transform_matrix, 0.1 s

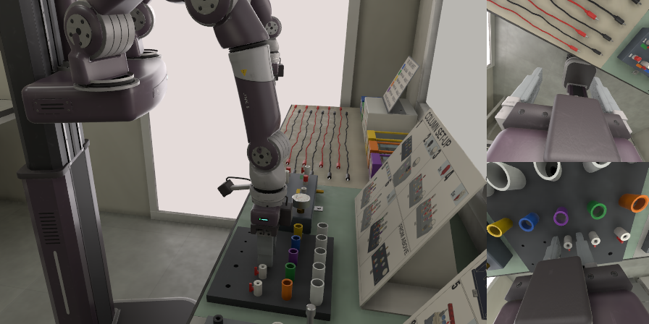R 379 -362 814, 0 0 -100, -28 -96 0, 32. L 444 219 984, 0 0 -100, 0 -100 0, 94. Base. Camera 294 -1039 1297, 5 92 -38, 100 -6 -1
right matrix: 0.961 -0.277 0.001 0.379 -0.277 -0.961 -0.002 -0.362 0.001 0.001 -1.000 0.814; gripper: 0.032
left matrix: 1.000 0.000 -0.002 0.444 0.000 -1.000 0.000 0.219 -0.002 0.000 -1.000 0.984; gripper: 0.094
base: 0.000 0.000 0.000

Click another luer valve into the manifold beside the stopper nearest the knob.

right matrix: 0.961 -0.277 0.004 0.378 -0.277 -0.961 -0.006 -0.362 0.005 0.004 -1.000 0.815
left matrix: 1.000 0.000 -0.001 0.444 0.000 -1.000 -0.001 0.219 -0.001 0.001 -1.000 0.984
